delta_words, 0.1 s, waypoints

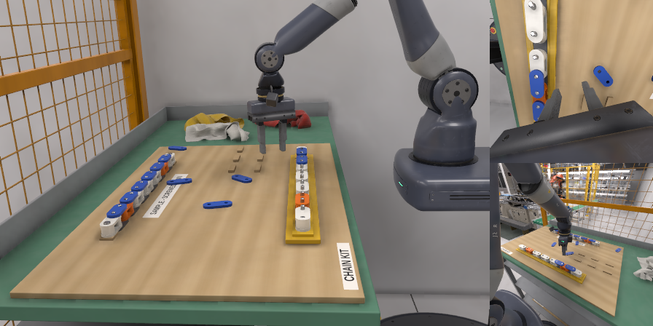R 54 328 1215, 0 100 0, -96 0 -29, 42. Base. Camera 422, -1 29 96, 100 5 0

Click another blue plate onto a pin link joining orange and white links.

R left 17 near 1 ccw 6 B500500500
